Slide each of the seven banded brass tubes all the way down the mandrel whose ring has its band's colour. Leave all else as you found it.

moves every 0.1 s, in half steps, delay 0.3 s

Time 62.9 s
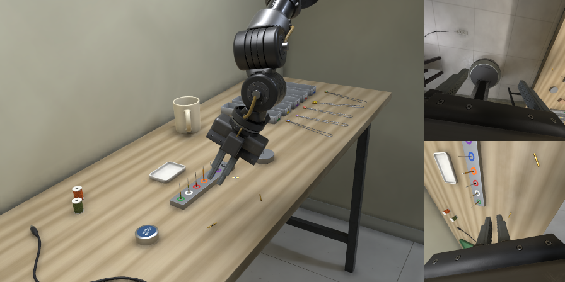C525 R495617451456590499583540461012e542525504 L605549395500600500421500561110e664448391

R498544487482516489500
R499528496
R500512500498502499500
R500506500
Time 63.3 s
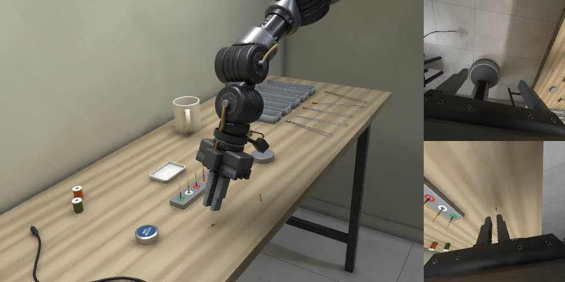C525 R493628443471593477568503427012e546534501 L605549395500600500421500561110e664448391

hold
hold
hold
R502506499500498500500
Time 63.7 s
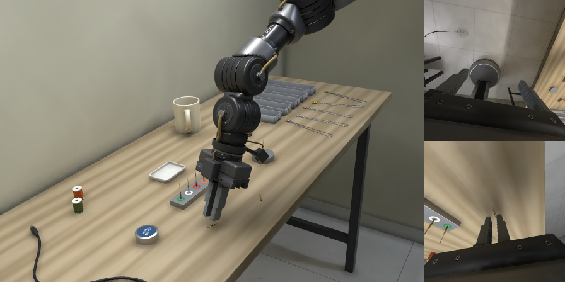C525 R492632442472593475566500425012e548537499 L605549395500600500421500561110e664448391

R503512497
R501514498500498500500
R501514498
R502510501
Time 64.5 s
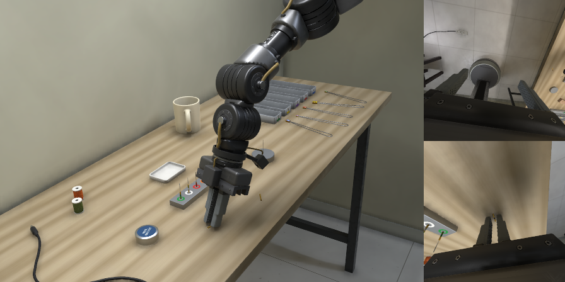C525 R493636441473593475567499426012e549539496 L605549395500600500421500561110e664448391

hold
R500500500
hold
R500502500
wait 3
R500502500500500500494
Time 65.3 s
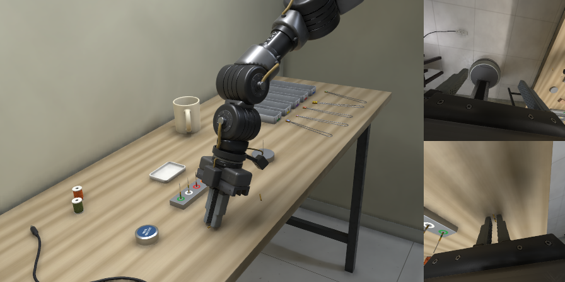C525 R493636442473593475567500426012e550539496 L605549395500600500421500561110e664448391

hold
hold
hold
hold
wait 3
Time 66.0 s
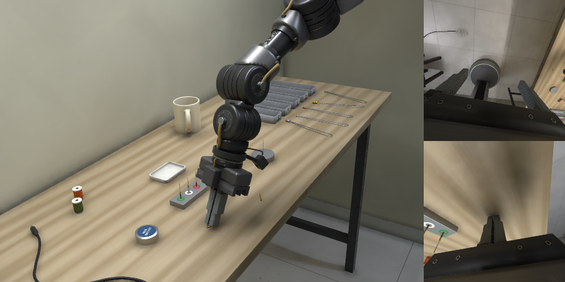C525 R493636442473593475567500426003e550539496 L605549395500600500421500561110e664448391

R502484501502498501497
R501462502503496503500
R501428511512488510500
R504408522522476517500e465438548
R508418538538462526500e472438533
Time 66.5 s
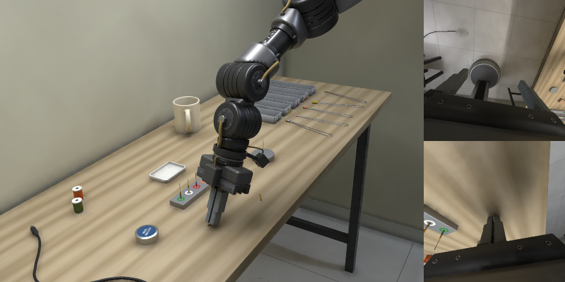C525 R493634442472593475568501427003e549538497 L605549395500600500421500561110e664448391

R510444551552452530500
R509472563560448530500
R509494577566446530500
R511506591572446525500
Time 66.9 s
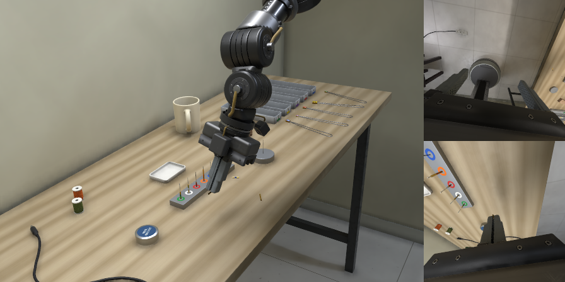C525 R494617448462592488580526446002e543527507 L605548395500600500421500561110e664448391

R511506599575450522500
R512506603577454516500e503506482
R512506601580456513500
R510506596583458509500
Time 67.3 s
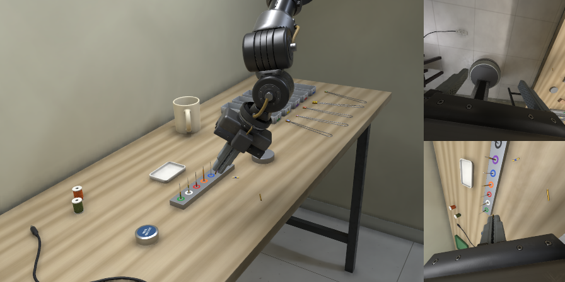C525 R497616466444582514583556503002e542523508 L605549395500600500421500561110e664448391

R507504585582464505500
R506504566572472502500
R506504550560480501500e525530436
R507504541554484501500e528518418
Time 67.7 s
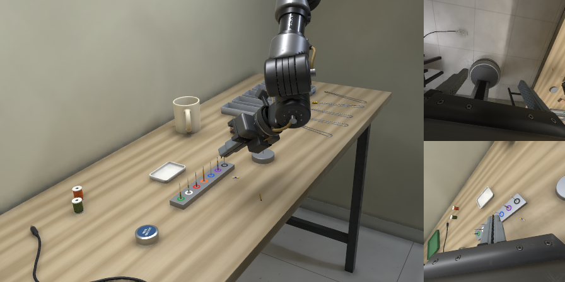C525 R499617487430562536569542559002e543527504 L605549395500600500421500561110e664448391

R501498532546488501500e528514423
R500496523535492500500e525516443
R501496513521496500500e515512469
hold
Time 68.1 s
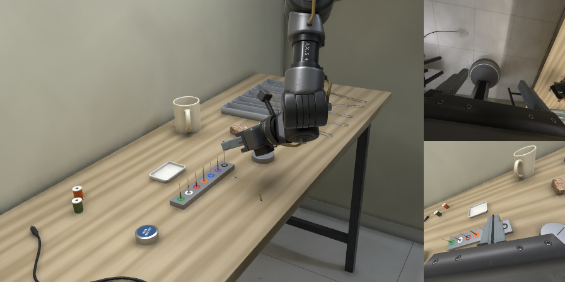C525 R500618498424544548557511581002e548533491 L605549395500600500421500561110e664448391

R499504502
R502508501
R502506499
R501502498
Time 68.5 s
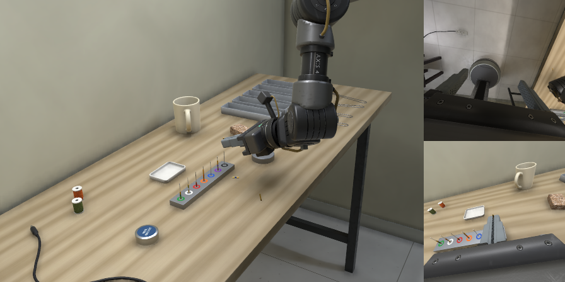C525 R500618500423538551555500583002e551535484 L605549395500600500421500561110e664448391

hold
hold
hold
R500500500
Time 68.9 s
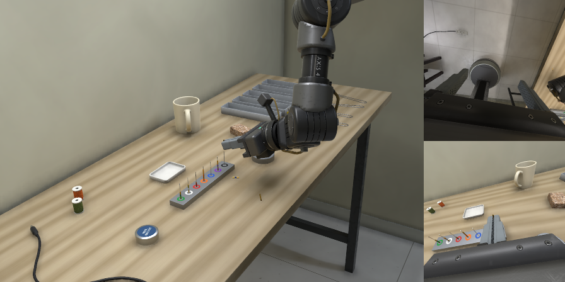C525 R500619500423538551555500583002e552536484 L605549395500600500421500561110e664448391

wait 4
R500502500
hold
R502500501
hold
hold
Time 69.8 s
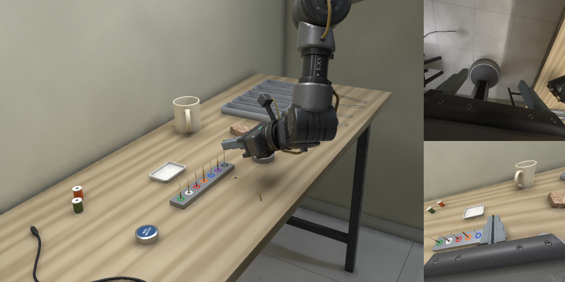C525 R500619500423538551555500583002e552536484 L605549395500600500421500561110e664448391

R500500500
R500502500
R499504502
R501504502
R502504501
R500504500
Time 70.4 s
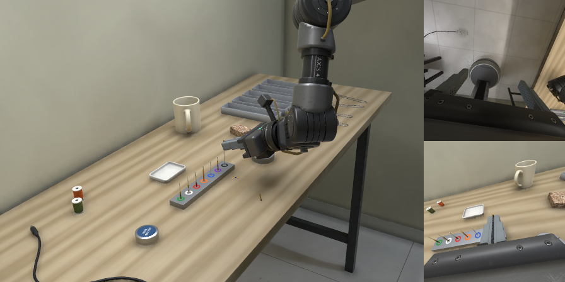C525 R500620500423538551555500583002e552537484 L605549395500600500421500561110e664448391

R500504500
R500504500
R502504501
hold
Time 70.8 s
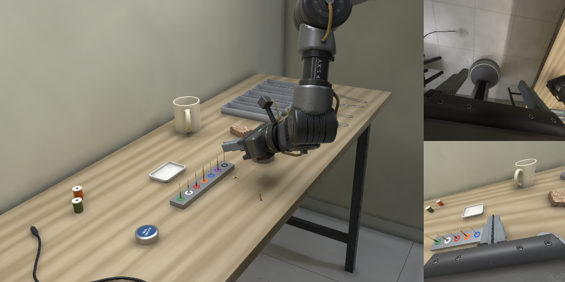C525 R500621500423538551555500583002e552537484 L605549395500600500421500561110e664448391

hold
hold
R502508501
R500516500
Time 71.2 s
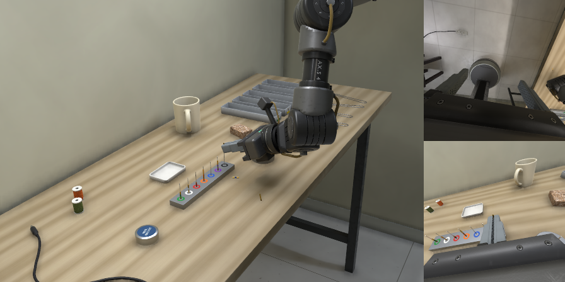C525 R500621500423538551555500584002e553538483 L605549395500600500421500561110e664448391

R501524498e512524508
R501528498e513530512
R500530500e514528508
R500526500e513524506
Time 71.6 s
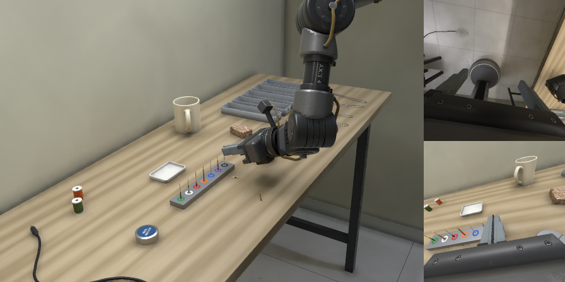C525 R500624500423537551555500583002e554540483 L605549395500600500421500561110e664448391

R500516500e509516505
R502510501e505510506
Re501504504
hold
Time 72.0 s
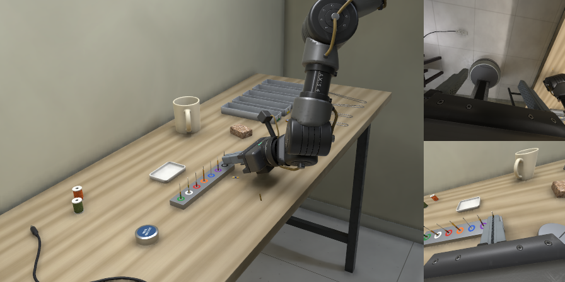C525 R500630500423537551555500583002e557546485 L605549395500600500421500561110e664448391

hold
R500498500500500500510
hold
hold
hold
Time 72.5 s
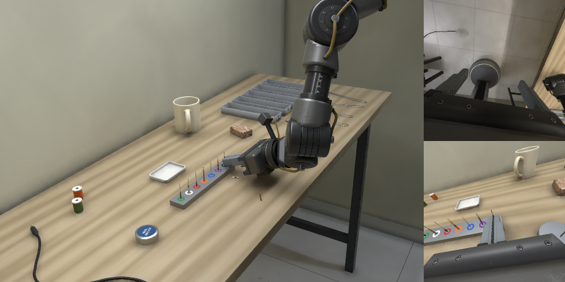C525 R501631500423538551555500584002e557547486 L605549395500600500421500561110e664448391

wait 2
R502494499
R507484498
R510470493498502501500
R515456485493502502500e481460486
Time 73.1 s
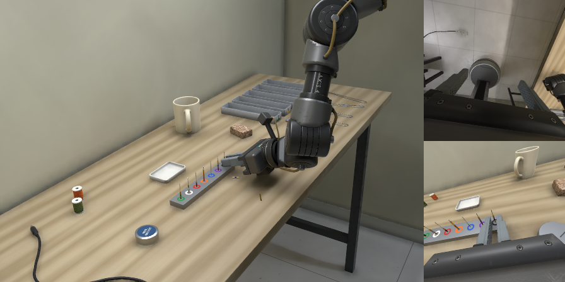C525 R500631500423538551555500583012e557547486 L605549395500600500421500561110e664448391

R517450486484506504500e478442467
R513456489466514509500e473438480
R509470490448524514500e468444510
R503484490433534516500
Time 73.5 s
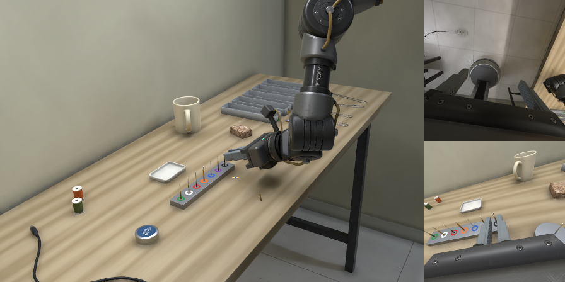C525 R503625498423539550555503583012e554541485 L605549395500600500421500561110e663448391

R499494489422540517500
R499496487420544517500
R500494485421548515500
R502494486421552513500
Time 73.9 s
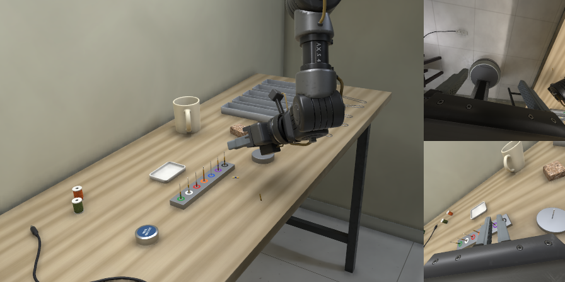C525 R505617496426549547566537566012e547529486 L605549394500600500421500561110e664448391

R501492488424554511500e482468570
R501494490426558510500e486472569
R500494492427562506500e492478573
R500496494430564503500e494478573
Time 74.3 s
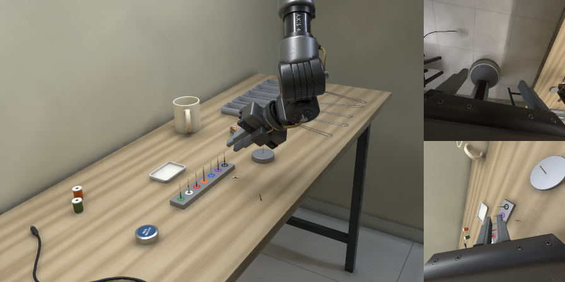C525 R505617493435566537572569506012e541521502 L605549395500600500421500561110e664448391

R502498494434566500500
R503506497436568498500
R502520499438570497500
R500538500443568494500
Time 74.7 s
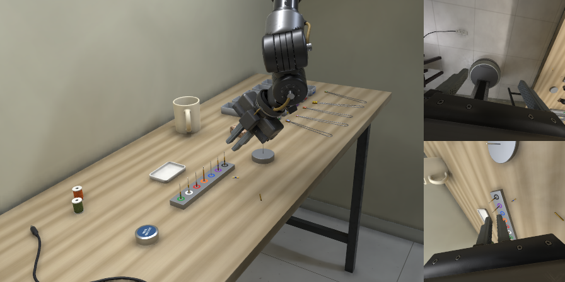C525 R505615491445579526554558439012e539516516 L605549395500600500421500561110e664448391

R499554502453562491500
R501560502465548492500
R501556502476532495500e506524500
R502540501488516497500
